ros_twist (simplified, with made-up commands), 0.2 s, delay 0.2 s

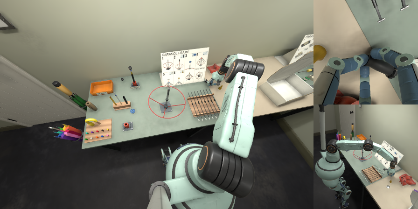R 532 -392 23, 4 3 -100, 84 54 5, 10, tips 0 -3 144, 18 8 146, -16 7 146. Base. Camera 34 199 774, 45 -8 -89, -18 -98 0

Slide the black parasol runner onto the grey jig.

twist: {linear: {x: 0.011, y: 0.011, z: 0.002}, angular: {x: 0.00, y: -0.02, z: 1.28}}
gripper: {position: 0.000}
thumb: {thumb_x: 0.000, thumb_y: 0.000, thumb_z: 0.000}
index: {index_x: 0.000, index_y: 0.000, index_z: 0.000}
middle: {middle_x: 0.000, middle_y: 0.000, middle_z: 0.000}
cmd_vel: {linear: {x: 0.000, y: 0.000}, angular: {z: 0.00}}
